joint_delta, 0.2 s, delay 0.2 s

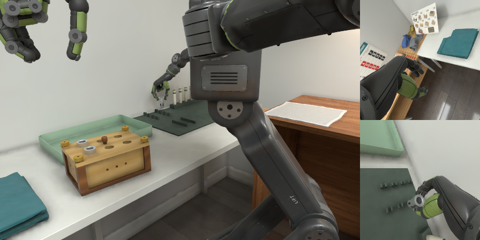R joints 50 92 -78 80 125 -31 -45, 398 -584 861, 0 0 -100, 98 19 0, 27, tips 15 26 124, 24 67 125, 6 68 125, -10 41 57, -22 41 52. L joints 80 134 -45 128 107 -79 22, 202 478 1178, 1 1 -100, -94 -34 -1, 34, tips 15 -22 125, 24 -71 125, 6 -71 125, -10 -40 66, -21 -39 59. Torso joints 435. Base. Camera -26 768 1192, 22 -92 -31, -97 -22 -3

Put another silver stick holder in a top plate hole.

R494506556691164509892485t501513496i499493498m500492498r500500500l500500500 L500500500500500500500499t501500500i500500500m500500500r500500500l500500500 B500500500
